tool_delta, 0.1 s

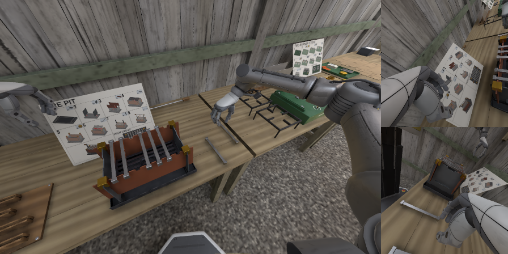R 165 487 505, 2 100 -9, -95 -1 -33, 31, tips 15 27 134, 25 74 135, 6 75 135, -11 75 132. L -481 298 330, 0 100 0, -19 0 -98, 40, tips 14 -23 134, 25 -78 135, 7 -79 136, -11 -79 131. Base. Camera 597, 0 72 69, 100 0 0

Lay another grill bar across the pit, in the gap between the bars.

R491458530501496489500t500500500i500500500m500500500r500500500 L500500500500500500499t500500500i500501500m500500500r500501500 B500500500
